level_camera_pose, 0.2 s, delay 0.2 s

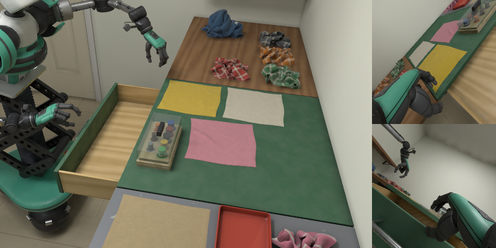R -406 798 1059, 85 50 16, 50 -86 9, 46, tips 15 17 124, 24 77 126, 7 77 125, -10 40 66, -21 40 59. L -108 700 1386, 0 100 0, -86 0 50, 46, tips 15 -17 124, 24 -77 125, 6 -77 125, -10 -40 66, -21 -39 60. Base. Camera 1643, 3 60 80, 100 -5 0
R398700515585550516550414509046t500500500i500500500m500500500r500500500l500500500 L473675597500600500414500550046t500500500i500500500m500500500r500500500l500500500 B500500500

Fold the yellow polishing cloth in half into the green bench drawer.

R417693519578561514560421510045l501500499 L477677596500600500414500550046m500501500
